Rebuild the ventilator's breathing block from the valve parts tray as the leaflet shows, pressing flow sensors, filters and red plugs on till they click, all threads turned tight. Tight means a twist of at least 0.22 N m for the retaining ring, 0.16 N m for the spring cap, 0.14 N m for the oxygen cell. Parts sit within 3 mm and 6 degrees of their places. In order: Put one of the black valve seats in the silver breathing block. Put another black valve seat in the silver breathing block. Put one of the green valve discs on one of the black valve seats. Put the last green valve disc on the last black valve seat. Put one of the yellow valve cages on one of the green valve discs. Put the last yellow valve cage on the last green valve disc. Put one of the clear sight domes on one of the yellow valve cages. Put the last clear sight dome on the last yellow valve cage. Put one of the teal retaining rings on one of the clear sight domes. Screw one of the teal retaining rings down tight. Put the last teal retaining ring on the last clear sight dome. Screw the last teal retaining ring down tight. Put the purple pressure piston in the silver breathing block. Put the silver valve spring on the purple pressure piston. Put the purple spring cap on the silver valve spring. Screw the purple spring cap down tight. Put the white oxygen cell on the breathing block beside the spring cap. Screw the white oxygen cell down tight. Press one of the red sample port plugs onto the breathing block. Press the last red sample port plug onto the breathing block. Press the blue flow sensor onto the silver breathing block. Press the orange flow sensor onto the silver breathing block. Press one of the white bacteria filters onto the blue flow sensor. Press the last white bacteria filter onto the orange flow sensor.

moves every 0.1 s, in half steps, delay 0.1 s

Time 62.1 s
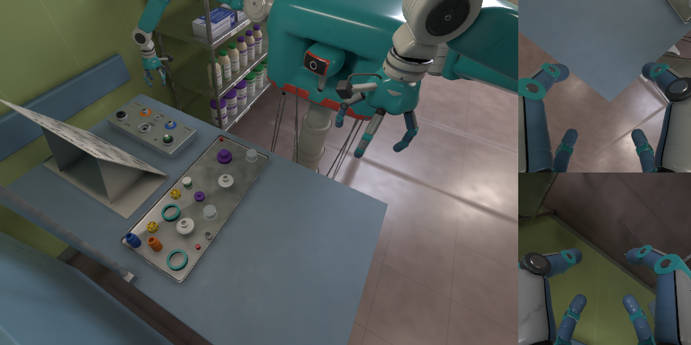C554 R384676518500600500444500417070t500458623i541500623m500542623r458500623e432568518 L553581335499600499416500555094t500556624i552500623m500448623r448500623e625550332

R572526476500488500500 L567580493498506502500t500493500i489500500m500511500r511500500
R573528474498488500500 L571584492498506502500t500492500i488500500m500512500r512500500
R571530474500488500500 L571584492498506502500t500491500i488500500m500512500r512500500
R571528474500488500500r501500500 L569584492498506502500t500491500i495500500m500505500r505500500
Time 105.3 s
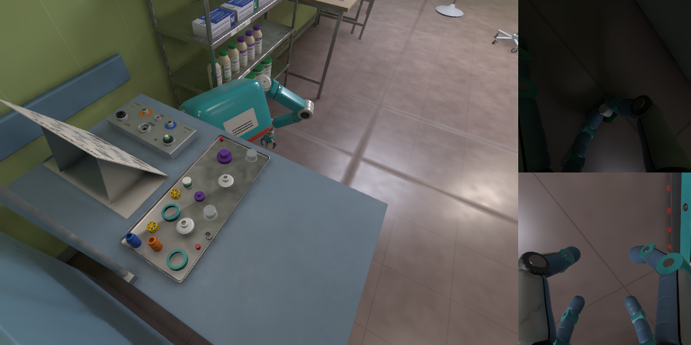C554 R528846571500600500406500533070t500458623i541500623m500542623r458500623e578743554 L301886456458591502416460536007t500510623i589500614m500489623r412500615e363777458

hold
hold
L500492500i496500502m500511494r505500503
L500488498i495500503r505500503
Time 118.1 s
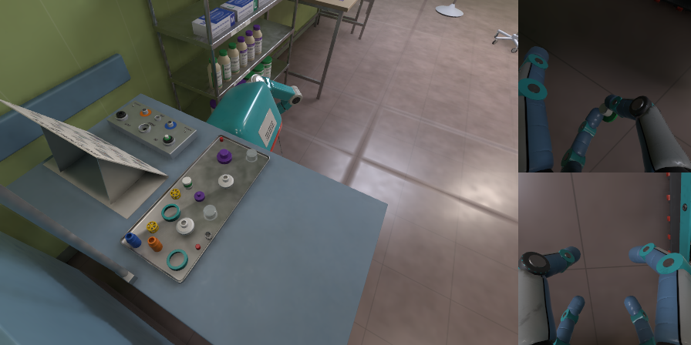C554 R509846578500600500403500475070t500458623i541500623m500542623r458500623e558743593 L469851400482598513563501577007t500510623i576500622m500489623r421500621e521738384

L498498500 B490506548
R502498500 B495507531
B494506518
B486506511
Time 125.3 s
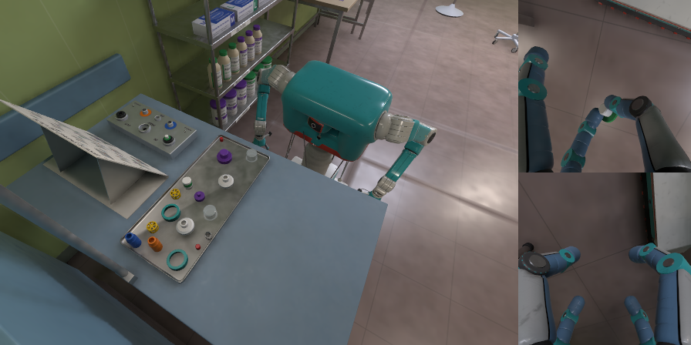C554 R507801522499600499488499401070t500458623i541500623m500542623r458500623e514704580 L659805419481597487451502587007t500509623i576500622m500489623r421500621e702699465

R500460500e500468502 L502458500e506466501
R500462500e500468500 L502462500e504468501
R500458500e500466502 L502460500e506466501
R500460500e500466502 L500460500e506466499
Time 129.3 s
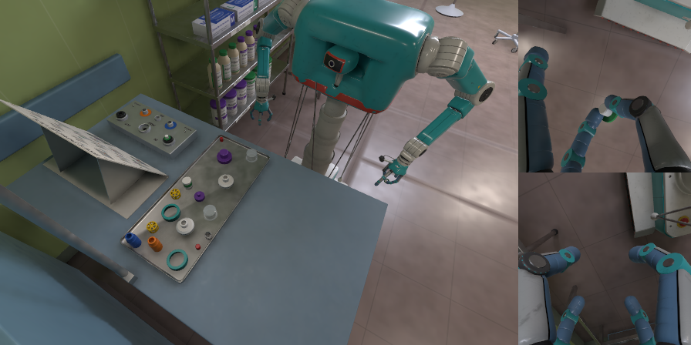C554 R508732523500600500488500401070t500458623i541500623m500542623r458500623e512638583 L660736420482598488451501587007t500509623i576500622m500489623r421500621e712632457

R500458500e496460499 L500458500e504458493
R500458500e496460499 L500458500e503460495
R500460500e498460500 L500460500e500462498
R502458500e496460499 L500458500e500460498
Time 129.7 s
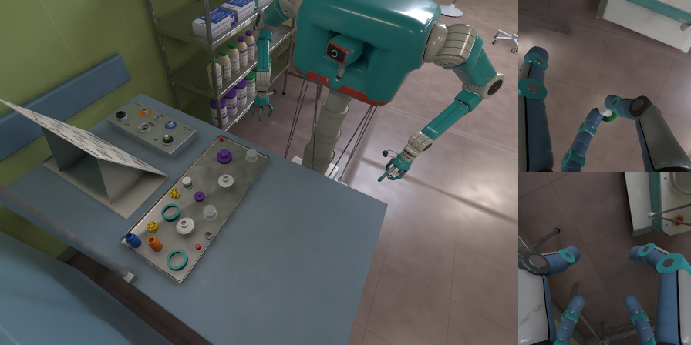C554 R508723523500600500488500401070t500458623i541500623m500542623r458500623e511629583 L660728420481598488451501587007t500509623i576500622m500489623r421500621e713623456

R500462500e496462497 L500462500e498464498
R500472500e497468495 L500472500e496470499
Re499486496 Le496486499
hold
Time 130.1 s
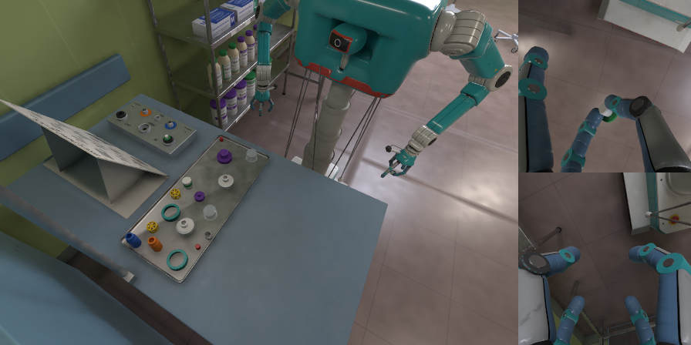C554 R508717523500600500488500401070t500458623i541500623m500542623r458500623e510623582 L660721420481598488451501587007t500509623i576500622m500489623r421500621e712617456

L500498500
hold
hold
R499494496500498498500 L497490495511494496500
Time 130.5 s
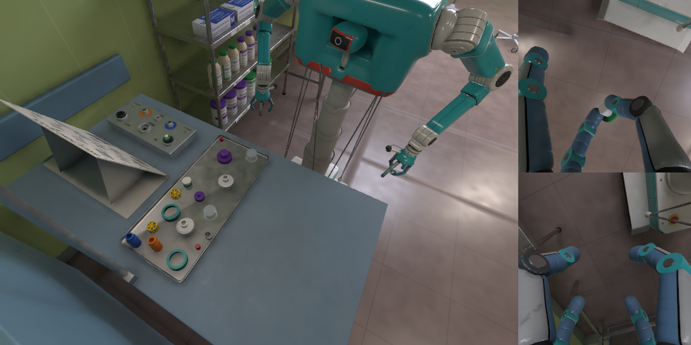C554 R508717523500600500488500401070t500458623i541500623m500542623r458500623e510623582 L660721420481598488451501587007t500509623i576500622m500489623r421500621e712617456

R496488491503496496500 L494484491522490492500
R494480480503494496500 L487472483526486493500
R493472472501490496500 L480458478526484493500
R492462462501486496500 L473442470522482492500
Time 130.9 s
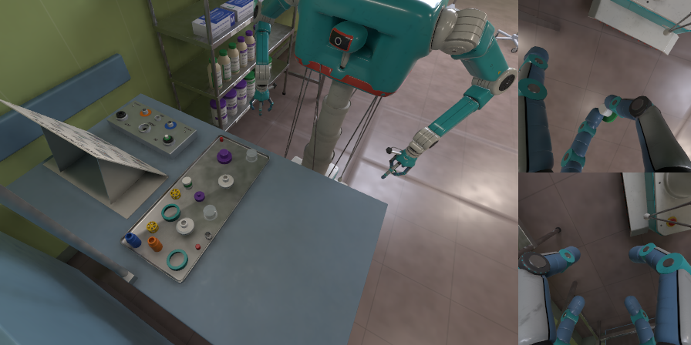C554 R507714520502600501491501400070t500458623i541500623m500542623r458500623e506623580 L658717418486599502444490582007t500509623i576500622m500489623r421500621e713618446

R489456455501484496500 L470432465518482493500
R488450449500484498500 L465426462517480495500
R489448447500482498500 L463424462515480495500
R487448444501482496500 L459424463514482493500
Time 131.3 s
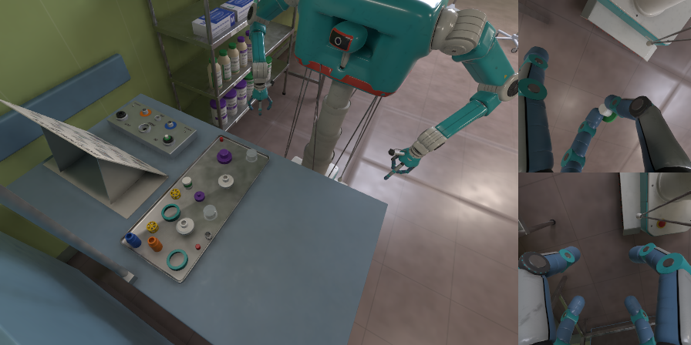C554 R505705510504600502503502400070t500458623i541500623m500542623r458500623e498625574 L651703411489598514432482572007t500509623i576500622m500489623r421500621e713619437

R485448444501482496500 L454424466511482494500e478524457
R485450446500482498500 L448426467507482493500
R487450446500482498500 L444430472506482493500
R487450446498482498500 L440432475505484495500
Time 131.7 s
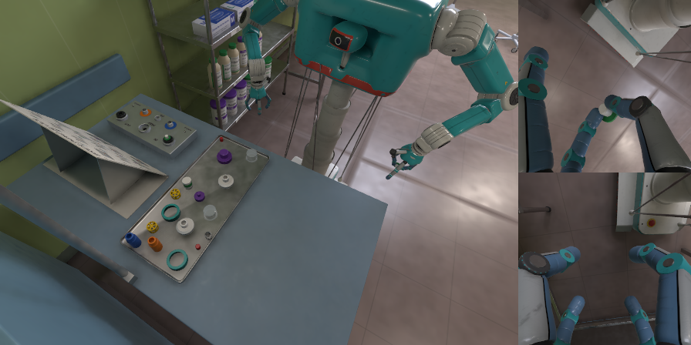C554 R502694498506600503517502401070t500458623i541500623m500542623r458500623e490627565 L641687404492598520423481561007t500509623i576500622m500489623r421500621e707625426

R485448444498482498500 L435434477503484496500
R485450444500482498500 L431438480499486496500e449522418
R485450446500482500500 L426444485497486495500e450502396
R485450444498482500500 L423446488495486497500e445490389
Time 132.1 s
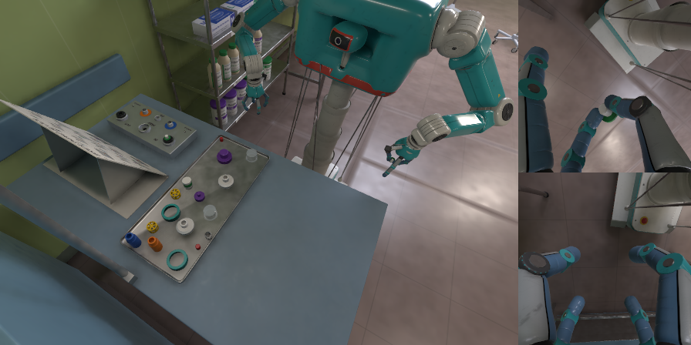C554 R499684485507600503530501405070t500458623i541500623m500542623r458500623e482628553 L626673399493598520416484552007t500509623i576500622m500489623r421500621e697629409

R485450444498482498500 L422450492494488499500e436486393
R483452445498482500500 L419454496492490500500e422484400
R483452445498482500500e466488438 L417458497488490500500e411482406
R485452444500482500500e454468433 L414460501485490501500e402480412
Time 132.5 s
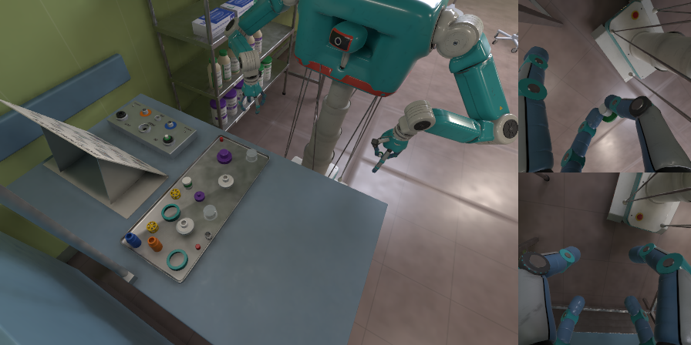C554 R495673473507600503543500410070t500458623i541500623m500542623r458500623e475627540 L609663398493599513412488545007t500509623i576500622m500489623r421500621e680626386

R483452445500484500500e449456432 L412462502483490503500e392476421
R483454445498484500500e456456438 L413464505481490502500e386468428
R485454444498482500500e463456439 L413464505479492504500e380460437
R485452444498482502500e472462439 L411464504474494505500e378450446
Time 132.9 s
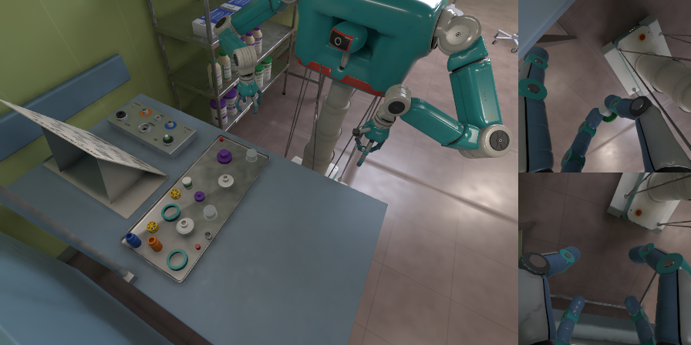C554 R491664461507600503554499416070t500458623i541500623m500542623r458500623e465618525 L590655398493600499409493540007t500509623i576500622m500489623r421500621e656619370

R483452443498482502500e476460440 L412466502472494507500e374442456
R485452444498482502500e478456440 L410470502472494508500e378434469
R485452444498482502500e483460441 L410474500470496508500e379428481
R487452442498482502500e485454442 L409480496467496510500e381424492
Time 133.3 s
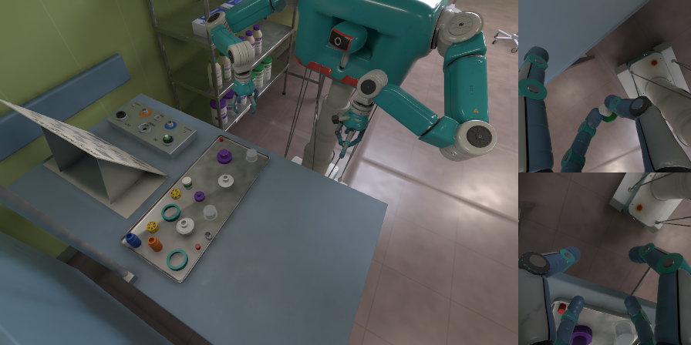C554 R487654448505600503565499424070t500458623i541500623m500542623r458500623e461609512 L570649398488597478407497537007t500509623i576500622m500489623r421500621e629606363

R487454442497482504500e487454442 L409488494467496512500e389426504
R487456444497484504500 L415500489467498512500e399432516
R490458449498484502500 L424512484467500512500e413448525
R493464456497486504500 L440522482467500514500e431468529
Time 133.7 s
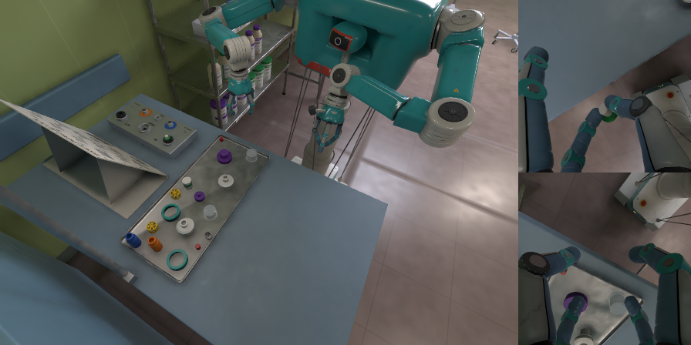C554 R484645435503600502574499433070t500458623i541500623m500542623r458500623e459601500 L551648395482587454406500535007t500509623i576500622m500489623r421500621e606591366

R495472464497490504500e501472467 L459526483467502514500e443480529
R497480477499494504500e496470479 L478520489467506512500e454482527
R499486487499496504500e496476489 L489512496471508512500e460484524
R499492496 L496504499482506509500e476490516
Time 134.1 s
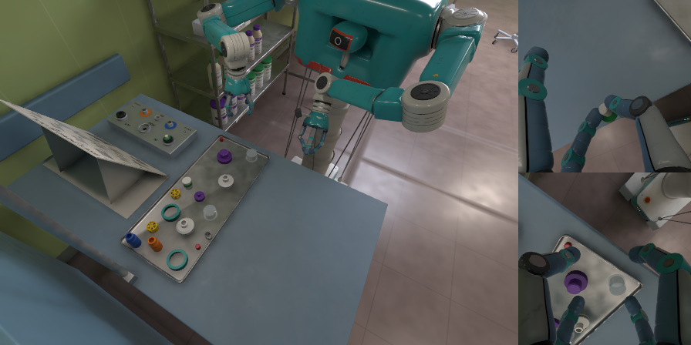C554 R483639428501600501579500438070t500458623i541500623m500542623r458500623e459595495 L543653391474571435407500538007t500509623i576500622m500489623r421500621e596587372

hold
hold
hold
R502498502
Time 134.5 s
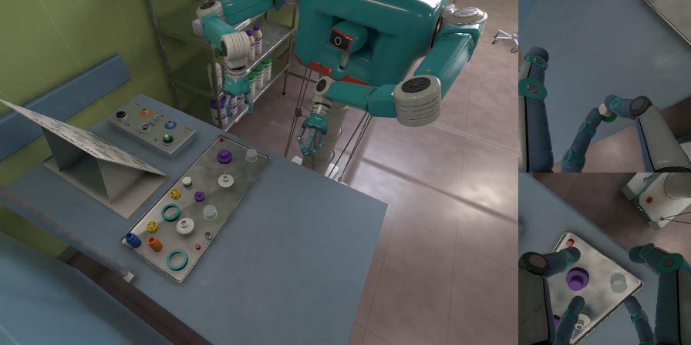C554 R483639428500600501579500439070t500458623i541500623m500542623r458500623e459595495 L542653391471567431408500539007t500509623i576500622m500489623r421500621e595587373

hold
R504498503 L504498503
hold
hold
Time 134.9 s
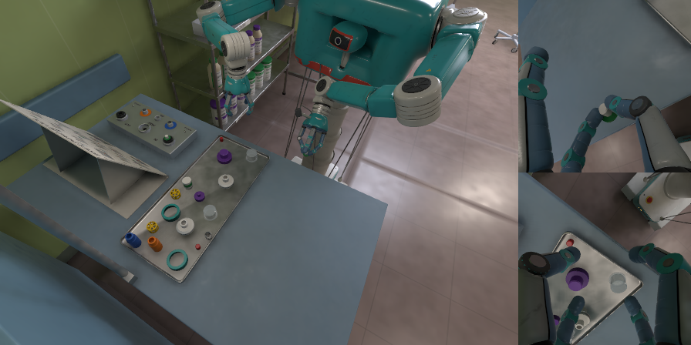C554 R483639428500600501579500439070t500458623i541500623m500542623r458500623e459595495 L542653391471567432408500539007t500509623i576500622m500489623r421500621e595587373

hold
L500504502e493498505
L498512502e488494508
L494524501e483500515
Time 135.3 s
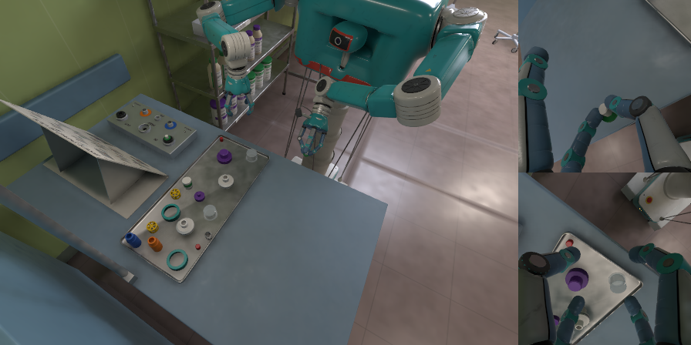C554 R483639428500600501579500439070t500458623i541500623m500542623r458500623e459595495 L542655391471567432408500539007t500509623i576500622m500489623r421500621e593586374

L491532502e485510515
R502498502 L492538500
L490540500
L491538496
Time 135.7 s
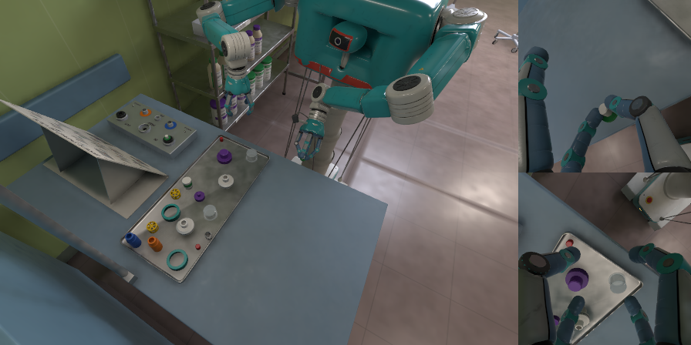C554 R483639428500600501579500439070t500458623i541500623m500542623r458500623e459595495 L540662391471567431408500539007t500509623i576500622m500489623r421500621e591590376

L491532492
L492524490
L494518489
L496514491
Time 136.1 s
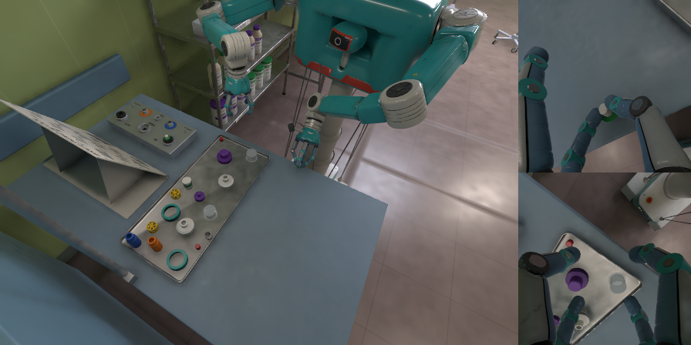C554 R483639428500600501579500439070t500458623i541500623m500542623r458500623e459595495 L538669389471567431408500539007t500509623i576500622m500489623r421500621e591594378

L497508493
L499502496
hold
hold
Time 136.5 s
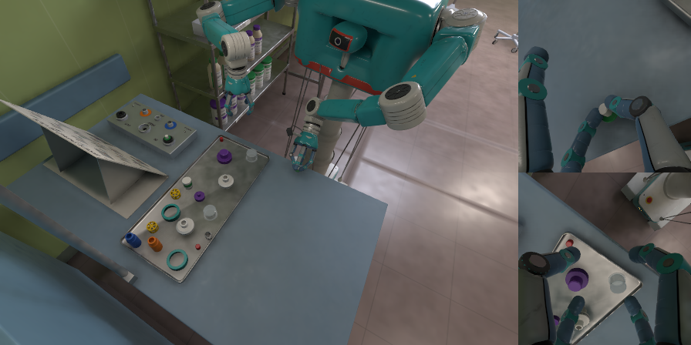C554 R483639428500600501579500439070t500458623i541500623m500542623r458500623e459595495 L537671387471567431408500539007t500509623i576500622m500489623r421500621e591594378

hold
L500498500t500493497m500509496
L500500500t500494497i502500499m500508496r499500499
L502502502t500495497i504500498r498500498
